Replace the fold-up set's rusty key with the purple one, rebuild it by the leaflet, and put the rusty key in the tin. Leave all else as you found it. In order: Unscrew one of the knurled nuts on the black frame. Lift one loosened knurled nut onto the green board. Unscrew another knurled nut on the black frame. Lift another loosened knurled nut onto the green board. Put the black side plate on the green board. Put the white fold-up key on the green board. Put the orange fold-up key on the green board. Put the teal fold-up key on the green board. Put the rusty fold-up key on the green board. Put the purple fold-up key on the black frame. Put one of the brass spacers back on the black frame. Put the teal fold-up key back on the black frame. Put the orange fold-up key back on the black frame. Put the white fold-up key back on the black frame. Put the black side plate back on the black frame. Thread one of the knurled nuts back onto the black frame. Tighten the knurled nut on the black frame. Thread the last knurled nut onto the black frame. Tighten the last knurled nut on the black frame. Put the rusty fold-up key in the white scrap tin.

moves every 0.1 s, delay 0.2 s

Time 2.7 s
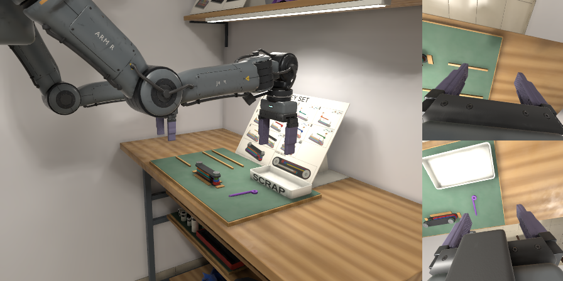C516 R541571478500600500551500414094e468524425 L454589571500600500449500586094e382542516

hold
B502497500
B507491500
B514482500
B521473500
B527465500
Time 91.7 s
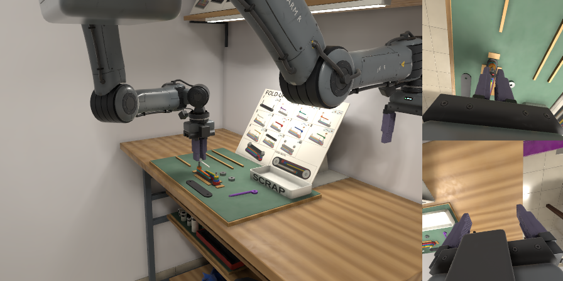C516 R613561449500600500551500414094e540514397 L487597532500600500586500551014e437538469

L489500502
L477501504
L468503506
L463504508e489500491
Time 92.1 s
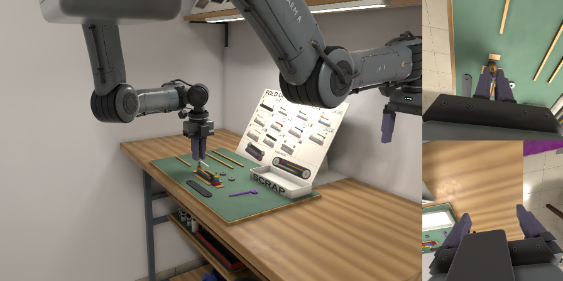C516 R613561449500600500551500414094e540514397 L482597533500600500586500551014e436538467

L464511508e480501497
L470519506e469500507
L482523504
L494524502
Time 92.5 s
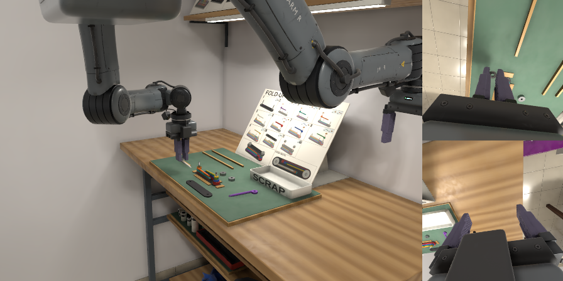C516 R613561449500600500551500414094e540514397 L467602536500600500586500551014e427539467

L500518500
L500510499
hold
hold
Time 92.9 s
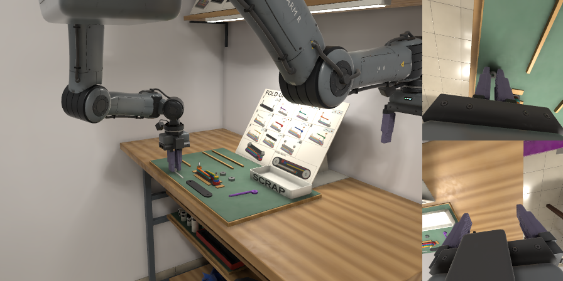C516 R613561449500600500551500414094e540514397 L466610537500600500586500551014e416537473

hold
L500500500500500500512
hold
hold
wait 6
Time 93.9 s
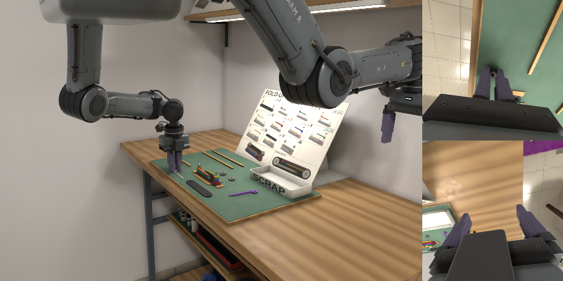C516 R613561449500600500551500414094e540514397 L466610536500600500586500551015e416537473

hold
hold
hold
L501489500
L502477500
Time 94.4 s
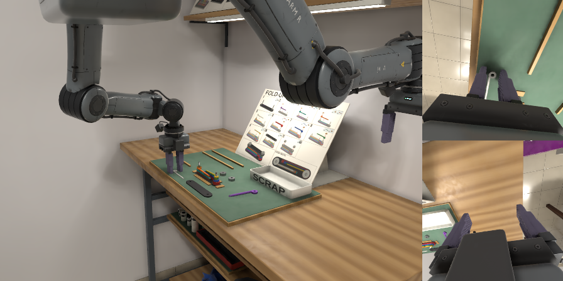C516 R613561449500600500551500414094e540514397 L466610536500600500586500551026e416537473

L509472499
L517474496500500501503e543501480
L529482493e528499489
L538491491e513499502
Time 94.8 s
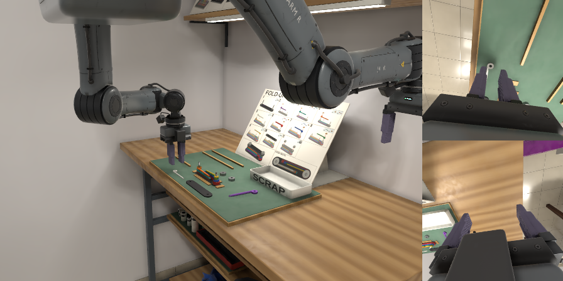C516 R613561449500600500551500414094e540514397 L471598535500600500586500551026e431539465

L537497493500500500500e505499509
L531499495
L519500496
L508500498
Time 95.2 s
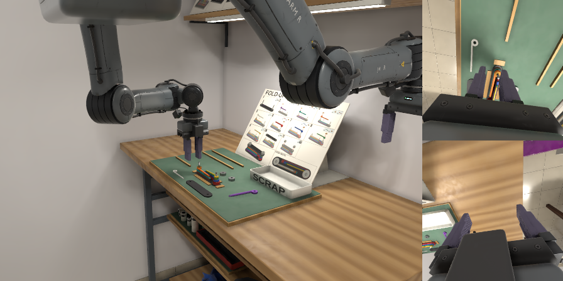C516 R613561449500600500551500414094e540514397 L485597532500600500586500551029e435538468

L502500499
hold
hold
L500508500
L500516500
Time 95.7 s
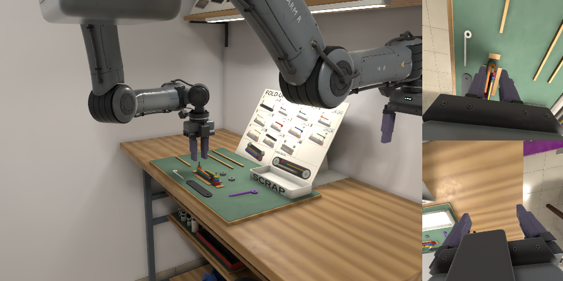C516 R613561449500600500551500414094e540514397 L487597532500600500586500551029e435538468

L499517501
L500513500
L500509500
L500507500
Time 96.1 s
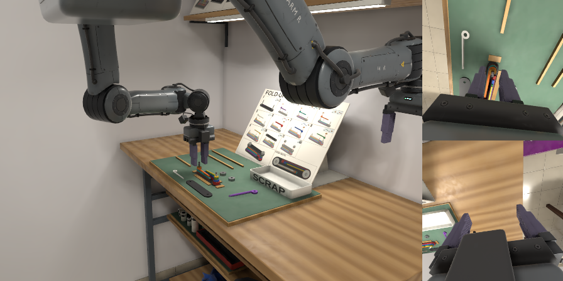C516 R613561449500600500551500414094e540514397 L487603532500600500586500551029e429538474

L500504500
hold
hold
L500500500500500500484
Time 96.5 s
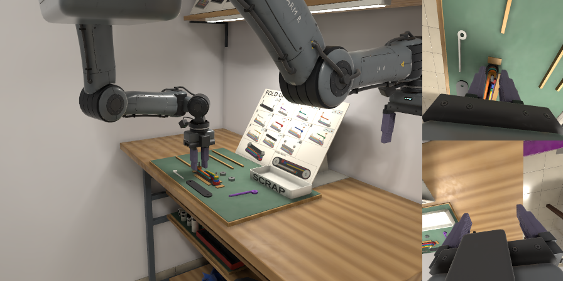C516 R613561449500600500551500414094e540514397 L487606532500600500586500551029e427538476

hold
hold
hold
hold
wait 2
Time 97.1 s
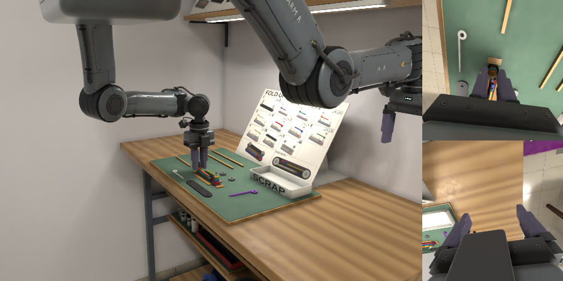C516 R613561449500600500551500414094e540514397 L487606532500600500586500551017e427538476

hold
L500496500500500500496
L500492500
L500488500
L501485499
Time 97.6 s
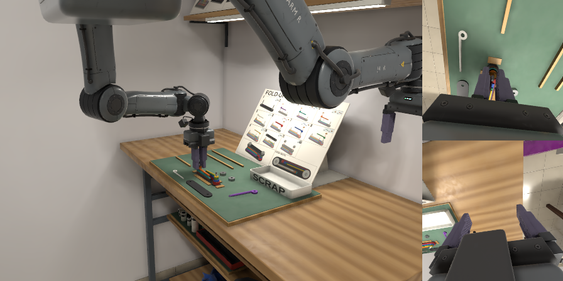C516 R613561449500600500551500414094e540514397 L487603532500600500586500551016e429538474

L501485500
L501487500
L500493500
hold
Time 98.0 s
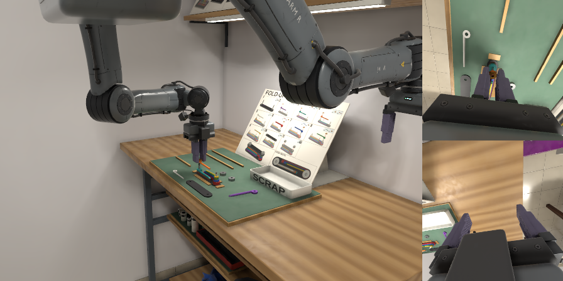C516 R613561449500600500551500414094e540514397 L487598532500600500586500551016e435538469

hold
hold
L503500503
L506500507
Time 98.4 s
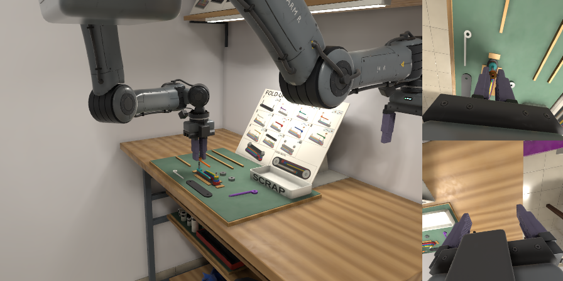C516 R613561449500600500551500414094e540514397 L487597532500600500586500551016e436538469

L508500510
L507500511
L506501513
L506502516
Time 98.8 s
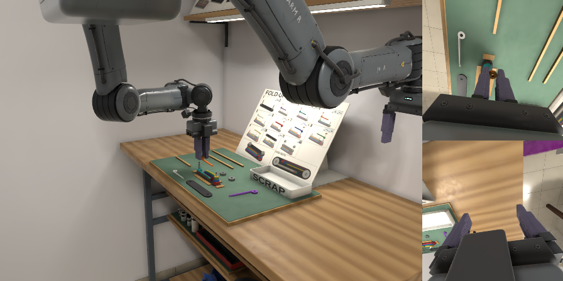C516 R613561449500600500551500414094e540514397 L490597536500600500586500551016e437538473

L505502519
L505502520500501500500
L504503521
L503503523
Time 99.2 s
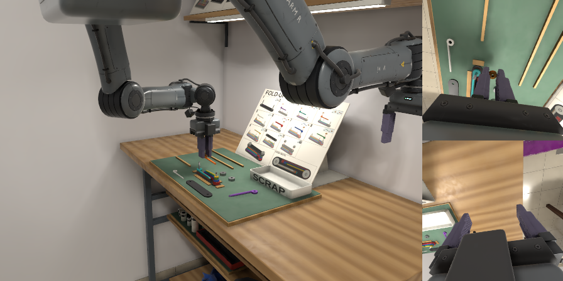C516 R613561449500600500551500414094e540514397 L492598544500600500586500551016e439537482

L502503523
L502504522
L501505522500501500500
L501506521
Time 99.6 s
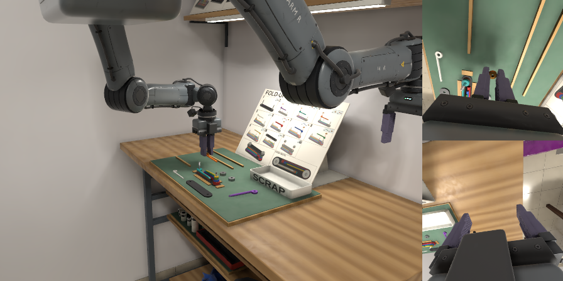C516 R613561449500600500551500414094e540514397 L494600555500600500586500550016e439535492

L501506520
L500508516
L500510510
L500513504
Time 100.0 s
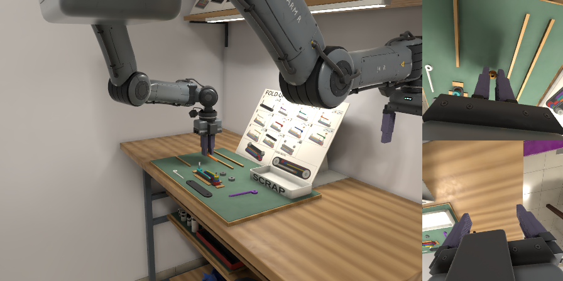C516 R613561449500600500551500414094e540514397 L494603562500600500587501550016e439531502

L500513500
L499511500
L499508500
L500506500
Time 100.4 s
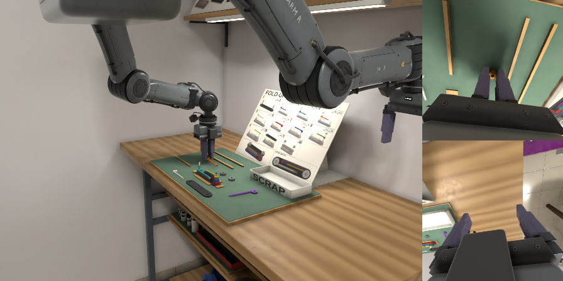C516 R613561449500600500551500414094e540514397 L494609563500600500587500550016e438530505

L500503500
hold
hold
L500501500500500500512
hold
